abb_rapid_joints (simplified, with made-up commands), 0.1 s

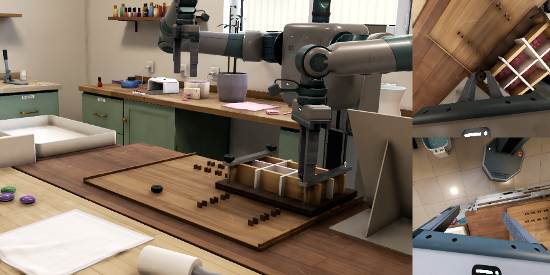R joints 91 46 -60 123 -72 115 -98, 468 -231 274, 0 0 -100, 0 100 0, 128. L joints 111 76 -115 100 -86 84 3, 523 551 105, 0 0 -100, -33 -94 0, 29. Torso joints 707. Base. Camera 1250 1431 425, -46 -87 -21, -89 46 3
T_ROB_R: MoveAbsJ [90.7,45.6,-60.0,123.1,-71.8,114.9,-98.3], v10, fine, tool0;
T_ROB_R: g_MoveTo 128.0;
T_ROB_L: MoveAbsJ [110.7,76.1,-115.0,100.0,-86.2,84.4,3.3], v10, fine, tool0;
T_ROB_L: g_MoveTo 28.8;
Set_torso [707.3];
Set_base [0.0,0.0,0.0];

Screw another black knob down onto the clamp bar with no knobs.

T_ROB_R: MoveAbsJ [90.6,45.6,-60.0,123.1,-71.9,114.8,-98.3], v10, fine, tool0;
T_ROB_L: MoveAbsJ [110.2,76.4,-114.4,100.0,-86.3,84.0,-35.3], v30, fine, tool0;
T_ROB_L: g_MoveTo 0.1;
